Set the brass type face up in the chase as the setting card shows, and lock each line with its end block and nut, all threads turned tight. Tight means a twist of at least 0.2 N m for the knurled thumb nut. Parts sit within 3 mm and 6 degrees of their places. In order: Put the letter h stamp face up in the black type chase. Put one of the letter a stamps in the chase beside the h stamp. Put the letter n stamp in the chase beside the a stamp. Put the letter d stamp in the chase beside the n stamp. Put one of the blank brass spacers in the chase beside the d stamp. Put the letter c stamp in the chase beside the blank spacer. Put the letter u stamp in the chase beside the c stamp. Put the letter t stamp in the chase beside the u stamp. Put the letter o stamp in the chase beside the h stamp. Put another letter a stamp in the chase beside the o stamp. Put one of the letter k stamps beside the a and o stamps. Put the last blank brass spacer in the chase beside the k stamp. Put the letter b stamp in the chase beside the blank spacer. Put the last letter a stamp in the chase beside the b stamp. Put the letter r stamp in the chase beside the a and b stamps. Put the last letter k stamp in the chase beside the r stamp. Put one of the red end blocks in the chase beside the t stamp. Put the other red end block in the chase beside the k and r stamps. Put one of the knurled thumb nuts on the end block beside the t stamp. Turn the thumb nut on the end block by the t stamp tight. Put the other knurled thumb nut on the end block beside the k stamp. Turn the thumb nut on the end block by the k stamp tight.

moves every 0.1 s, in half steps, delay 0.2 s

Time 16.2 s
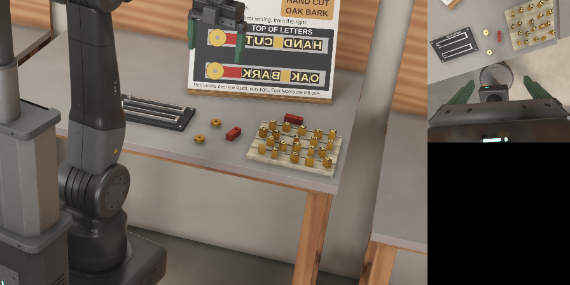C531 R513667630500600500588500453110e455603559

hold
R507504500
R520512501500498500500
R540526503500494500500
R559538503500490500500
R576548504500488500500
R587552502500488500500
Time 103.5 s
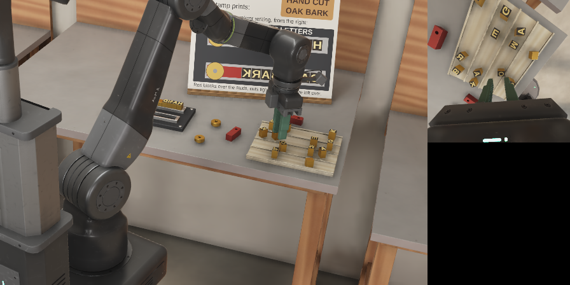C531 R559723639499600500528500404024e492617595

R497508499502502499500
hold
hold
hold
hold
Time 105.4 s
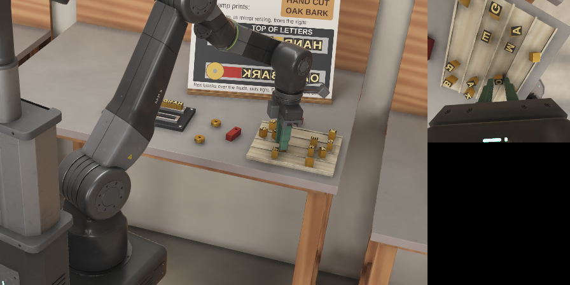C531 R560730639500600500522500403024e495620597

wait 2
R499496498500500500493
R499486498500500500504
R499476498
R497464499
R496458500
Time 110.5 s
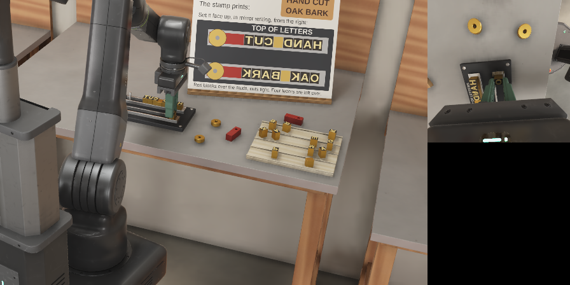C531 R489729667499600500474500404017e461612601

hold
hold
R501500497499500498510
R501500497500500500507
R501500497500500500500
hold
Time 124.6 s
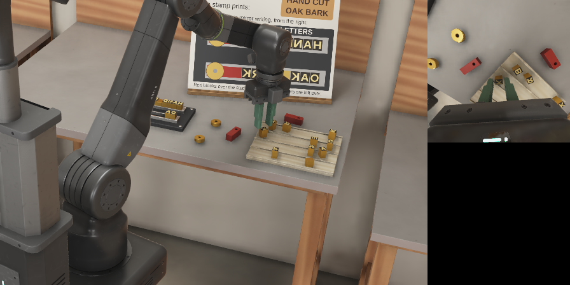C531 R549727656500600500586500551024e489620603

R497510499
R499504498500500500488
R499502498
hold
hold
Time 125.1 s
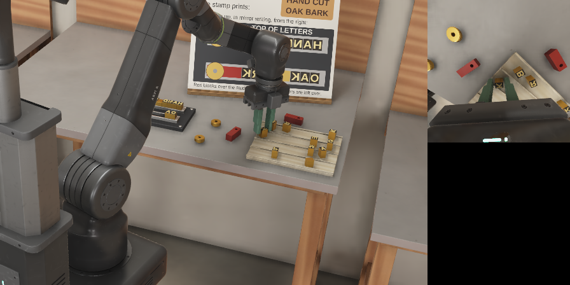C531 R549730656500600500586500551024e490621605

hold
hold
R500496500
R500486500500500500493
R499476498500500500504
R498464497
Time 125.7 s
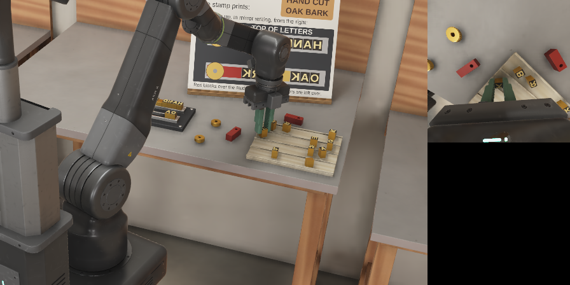C531 R549730656500600500586500551017e490621605

R494458499
R482462502500494500500
R464470507500486500500
R437478512500476500500
R411482517500470500500
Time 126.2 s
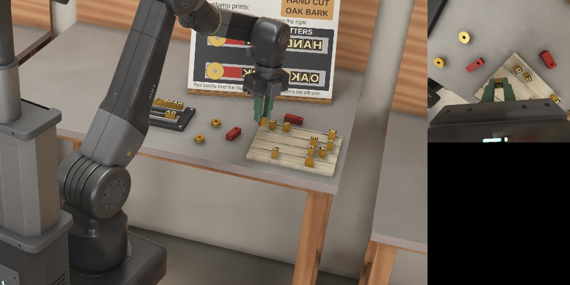C531 R547721656500600500584500554017e487619602

R393484521500466500500
R384486522500464500500
R381492522500464500500
R381494522501466502500
R382498523499466503500
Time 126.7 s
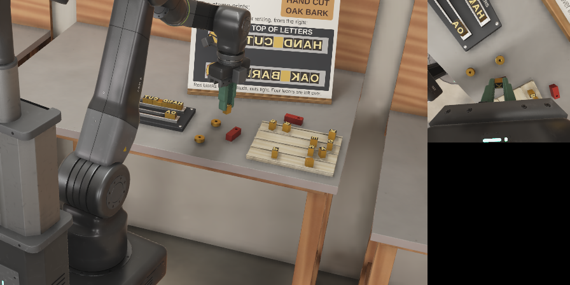C531 R521717662501600500565499576017e474613598

R384500522498464501500
R390504521500464500500
R401508516501466502500
R427514511501474502500
R452516510501482502500
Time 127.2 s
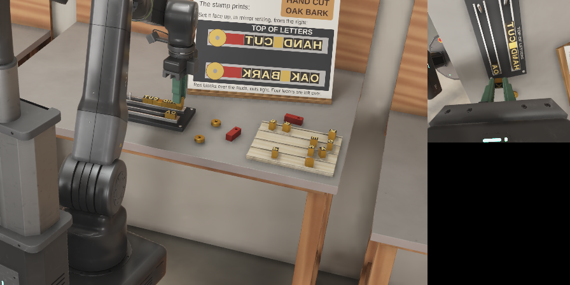C531 R491718667501600500537500593017e462610595

R477516505
R493516500
R501512497500500500500
hold
R502500499
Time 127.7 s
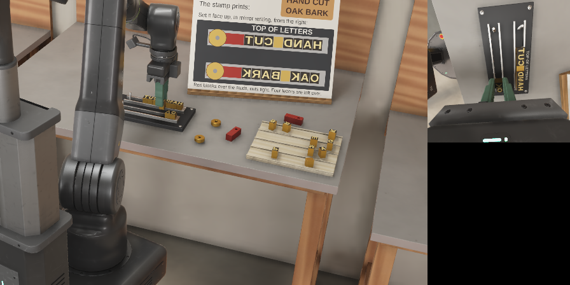C531 R482722669500600500527500596017e458611597

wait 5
R501498497
hold
hold
hold
R501508497
R501516497
R499520498
R499518498
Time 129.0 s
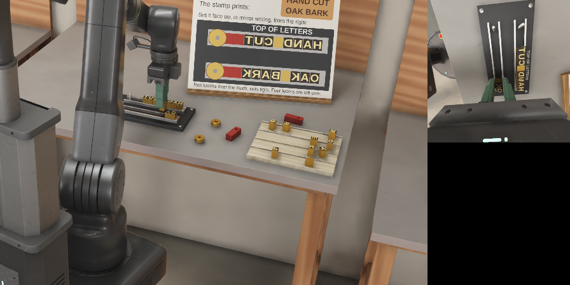C531 R482723669500600500527500596017e458611598

R499516498
R501514497
R503510498
R505506497
hold
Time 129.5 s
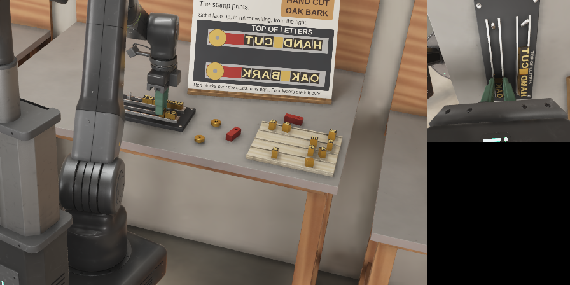C531 R482728669500600500527500596017e458612600

R501500497
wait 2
R499498498500500500510
R499498498500500500507
hold
R502500499
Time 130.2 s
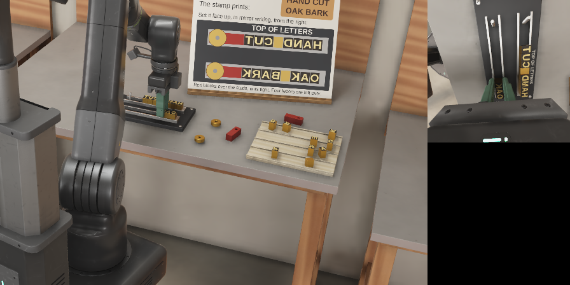C531 R483729669500600500527500596017e459612601

R502496499
R501486497
R499478498
R499474498
R507476493500504500500
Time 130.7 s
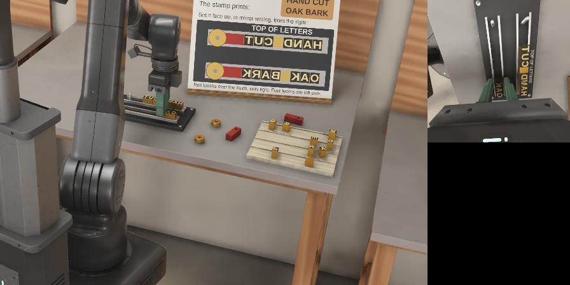C531 R483728669500600500527500596024e459612600

R524480485500508500500
R549484473500518500500
R578488462500528500500
R601490450500534500500
R613492442500534500500
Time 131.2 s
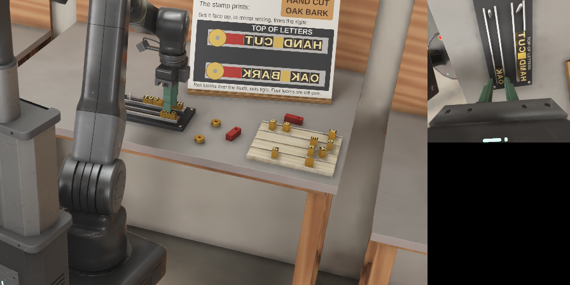C531 R490723665500600500536500593024e460610596

R618492439500534500500
R618494439499536498500
R619496438499536498500
R620498440499536498500
R620500440499536498500
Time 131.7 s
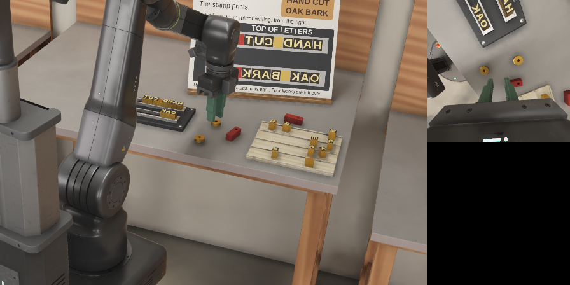C531 R520721650499600500564500577024e471610592

R619500441499534498500
R619502441499534498500
R619502441501536497500
R614504441501536497500
R605506445500534500500
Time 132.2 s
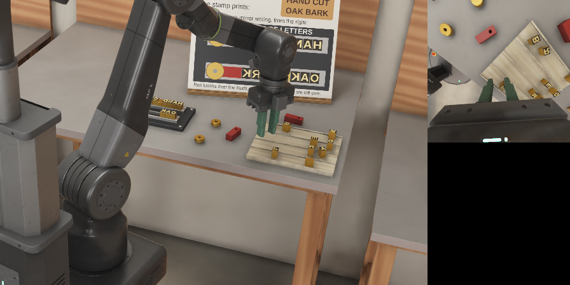C531 R553721635500600500585500552024e485613591

R586510457500530500500
R561512468499522498500
R533510481499514498500
R512510492
R500508500
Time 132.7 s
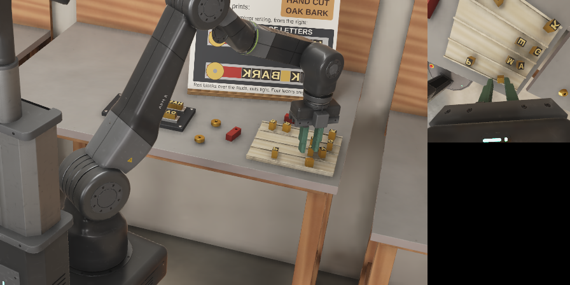C531 R576724624499600500596500528024e501620591

R496506500
R497502499
hold
hold
hold
hold
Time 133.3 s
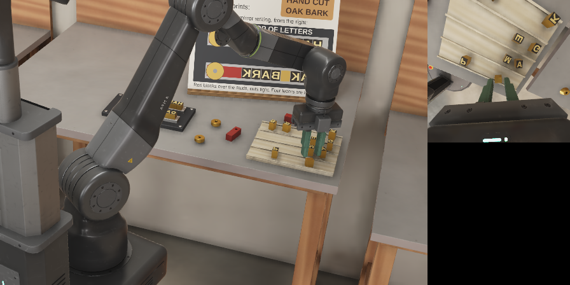C531 R577726623500600500596500527024e503621591

hold
R494498502
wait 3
R497502499500502500500
R496508500
R496510500
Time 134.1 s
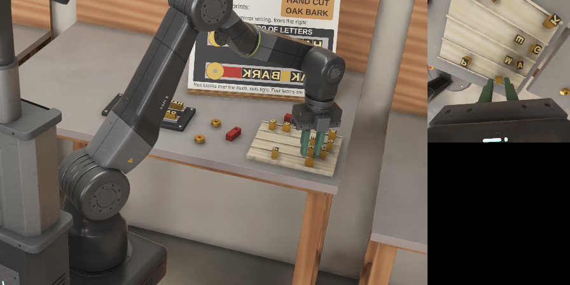C531 R576726624500600500596500527024e503621591

R497508499
R496510498
R496512498
R497510499
R498506501500500500488
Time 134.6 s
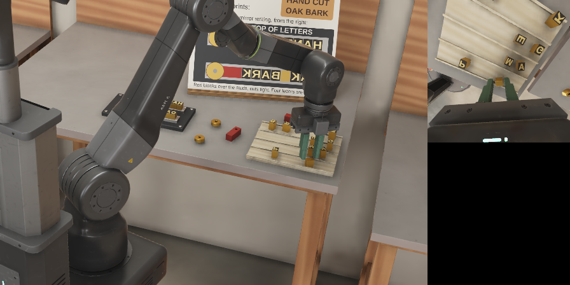C531 R576729624500600500597500526024e503622592

hold
R499498498
hold
hold
hold
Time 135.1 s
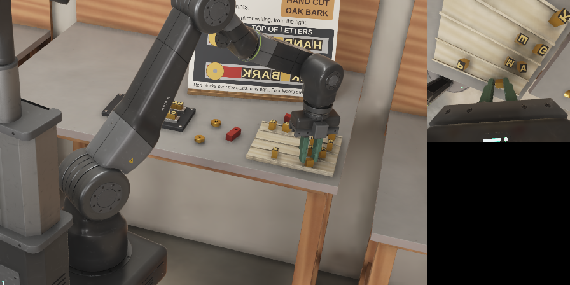C531 R576731624499600500597501526017e504622593

R497496499501500497493
R497486499501500497504
R497474499500500500500
R497462499
R496458500
R483466506500496500500
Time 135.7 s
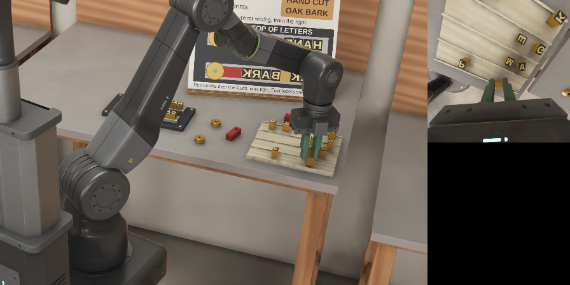C531 R576728624500600500597500526017e503621592

R465476515500488500500
R439482527500478500500
R416484539500472500500
R400486548500470500500
R392488550500468500500
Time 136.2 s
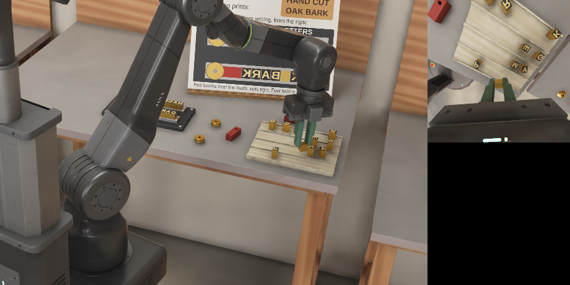C531 R569720627500600500594500534017e496617590

R389490550500468500500
R389490550501468502500
R389492552501468502500
R389494552501470502500
R390496551500470500500
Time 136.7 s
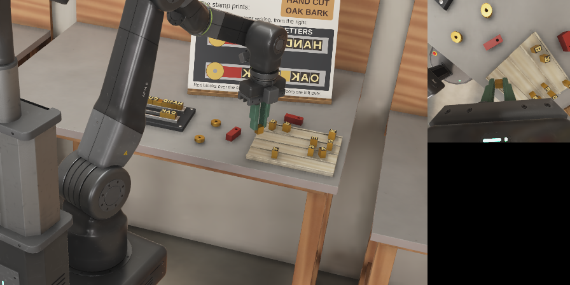C531 R541718640500600500580500560017e480611590

R390496551500468500500
R391498553501468502500
R390502551501468502500
R390504551501468502500
R392504550501470502500
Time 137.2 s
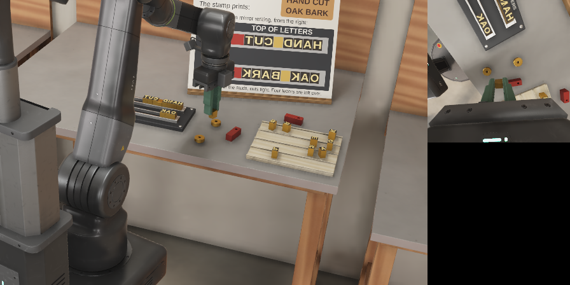C531 R512717654501600500559500580017e467609590

R398506549501470502500
R409508544500470500500
R433510533500476500500
R456512521501484502500
R479514508501492502500
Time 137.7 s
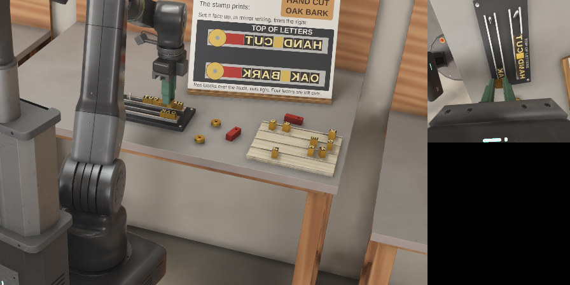C531 R484719667501600500534500594017e458609594

R494514502
R502510499
R502506499
hold
hold
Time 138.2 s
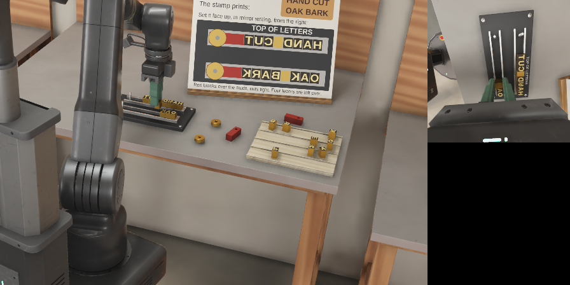C531 R478722670500600500527500596017e457611597

hold
hold
R501498497
R502498496
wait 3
R499500498
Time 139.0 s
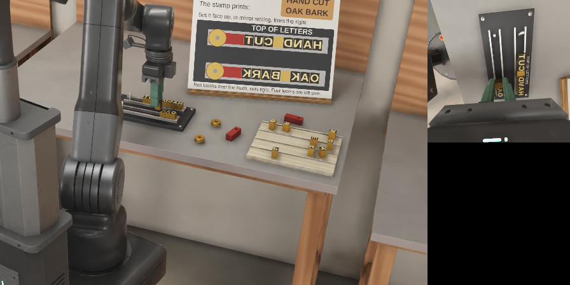C531 R479723670500600500527500596017e457611597

R497502499
R497508499
R499514498
R499518498
R499518498
R499516498
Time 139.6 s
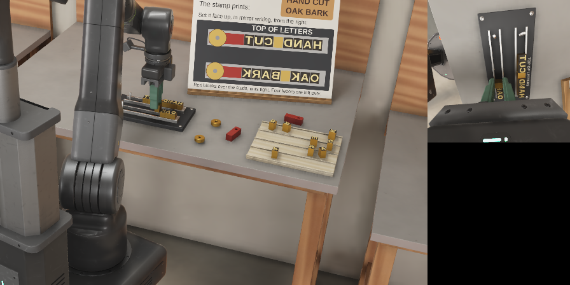C531 R478725670500600500527500596017e457611598

R501514497
R503510498
R505506497
hold
hold
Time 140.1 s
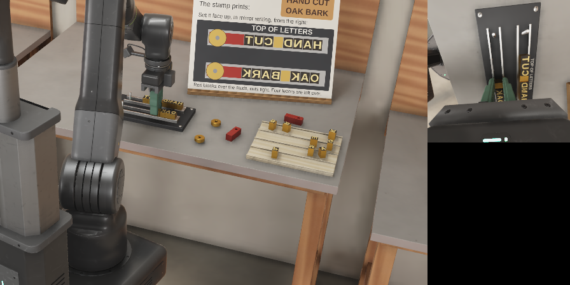C531 R479729670500600500527500596017e457612601

hold
R501500497500500500510
R501500497500500500507
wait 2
R500498500
hold
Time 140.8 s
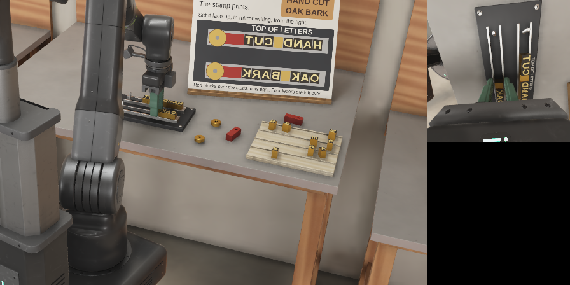C531 R479730670500600500527500596024e457612601

R499494498
R501486497
R501478497
R501474497
R508476497
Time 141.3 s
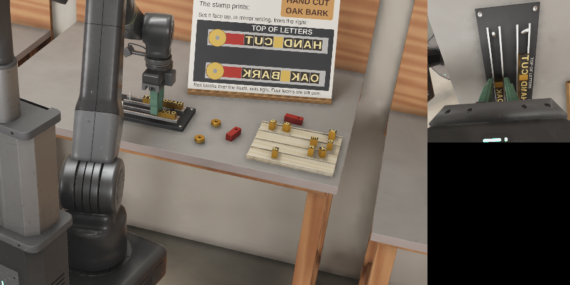C531 R479728670500600500527500596024e457612601

R524480497500502500500
R549484495500506500500
R575486495500510500500
R596490491500512500500
R609492492500512500500
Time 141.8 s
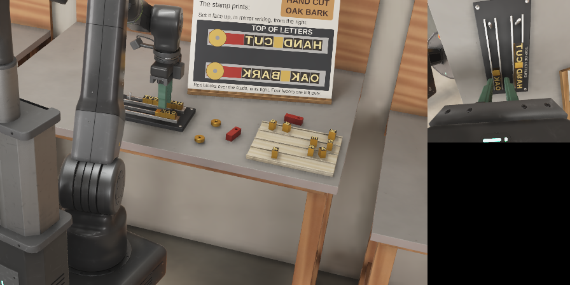C531 R486722670500600500530500596024e459611598

R615494491500512500500
R617494489500512500500
R617496489501512497500
R615498491501512497500
R615500491499514498500
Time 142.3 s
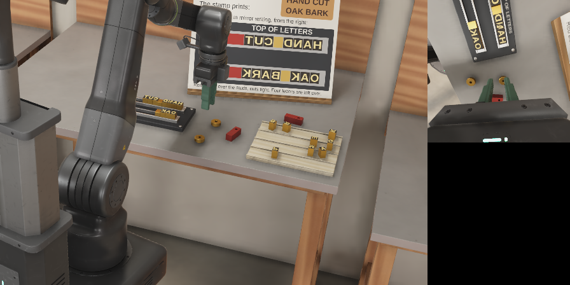C531 R516721668499600500540500592024e471614601

R615502491500514500500
R611504491502512499500
R602506492501512497500
R584508494499510498500
R559512496500508500500
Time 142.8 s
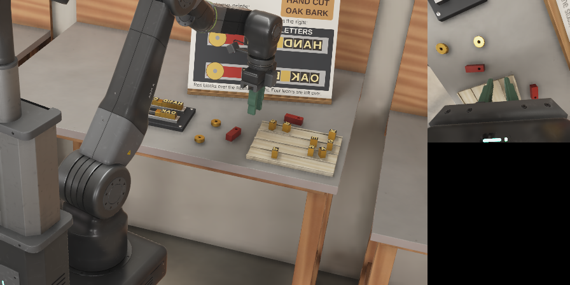C531 R546722666500600500551500586024e486621607

R533514496
R512512497
R500508500
R497504499
R497502499
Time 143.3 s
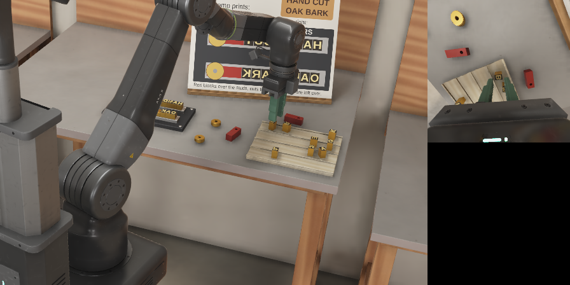C531 R558725665500600500555500584024e495626610

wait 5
R497498499
hold
hold
hold
R497508499500496500500
R497516499500492500500
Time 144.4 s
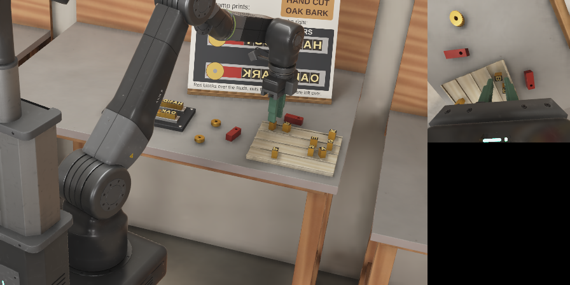C531 R558726665500600500555500584024e495627610

R497520499
R497516499
R497510499500498500500
R499504498500498500488
hold
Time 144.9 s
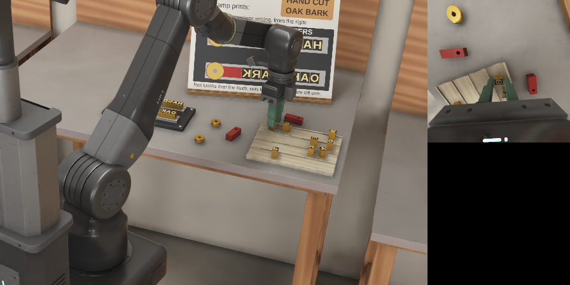C531 R557730665500600500552500586024e496628611

hold
hold
hold
hold
hold
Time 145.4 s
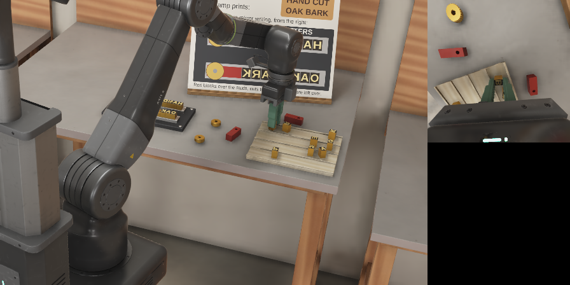C531 R557730665500600500551500586017e496628612

R497488499500500500493
R497474499500500500504
R499462498
R497458499502502499500
R487466499500514500500
R474476500500530500500
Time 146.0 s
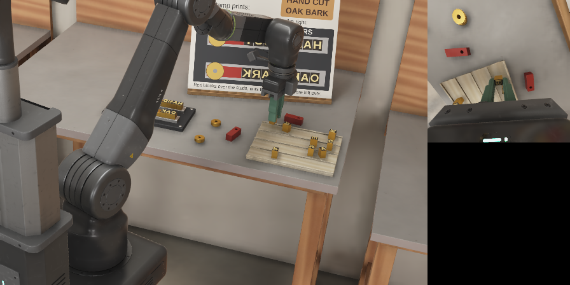C531 R557725665500600500551500586017e495627610

R454484503500550500500
R438486504500568500500
R425486505500578500500
R419488504500580500500
R415490505500578500500
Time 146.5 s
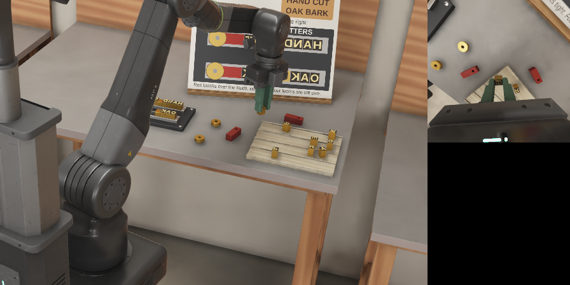C531 R547720666500600500582500557017e488622607

R415490505500578500500
R416492506501580502500
R418494505501580502500
R418494505498580501500
R417494503500580500500
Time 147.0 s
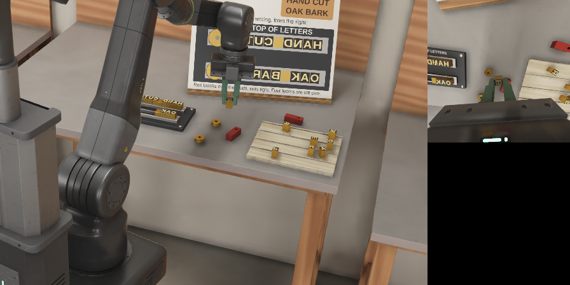C531 R525717668500600500599500488017e476616602

R417498503501580502500
R417498503501578502500
R418500505501578502500
R418502505500580500500
R418504505500580500500
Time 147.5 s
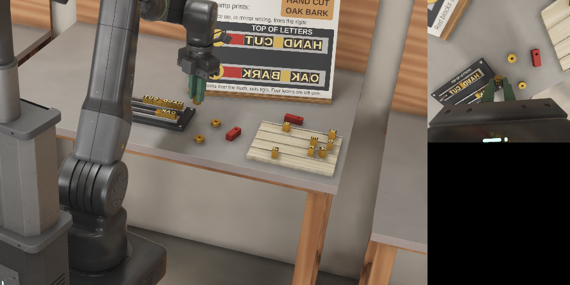C531 R503717669500600500566500425017e466612598

R419504504501580502500
R423504502501580502500
R431506504501576502500
R449510502500560500500
R467512500500542500500
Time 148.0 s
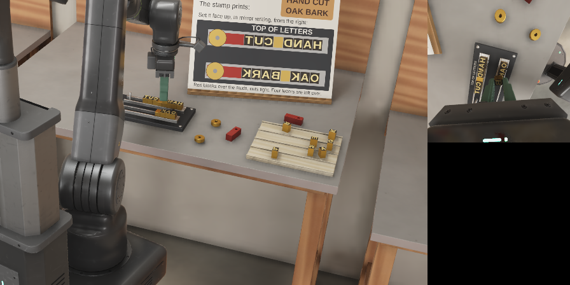C531 R481718670500600500499500400017e458610596

R484514501500522500500
R494514499
R501510497
R501504497
R502502499
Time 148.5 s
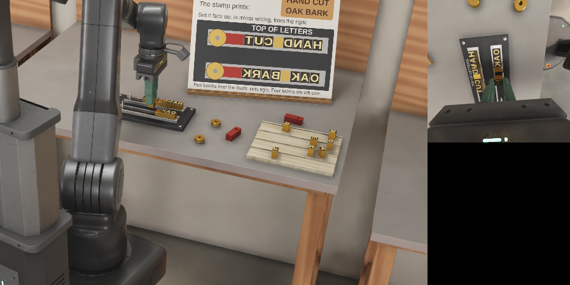C531 R475722671500600500473500404017e455611597

hold
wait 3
R501498497
R502498496
hold
hold
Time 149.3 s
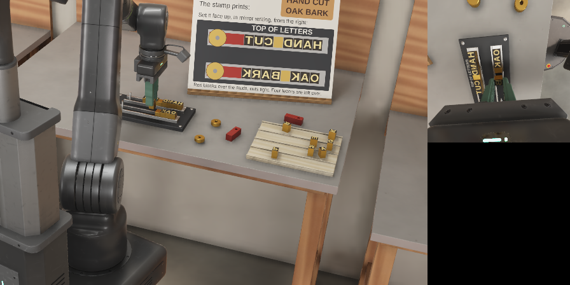C531 R475723671500600500473500404017e455611598

hold
R501506497
R501516497
R502520499
R502518499
R501516497
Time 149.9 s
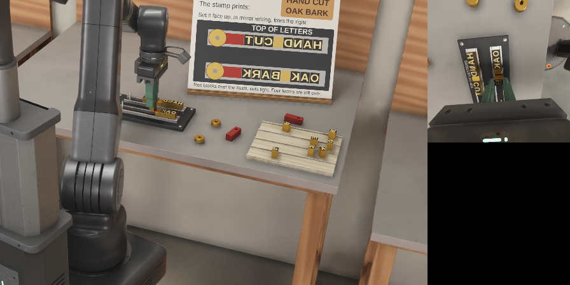C531 R476725671500600500473500404017e456611599

R499514498
R501510497
R505506497
R505502497
hold
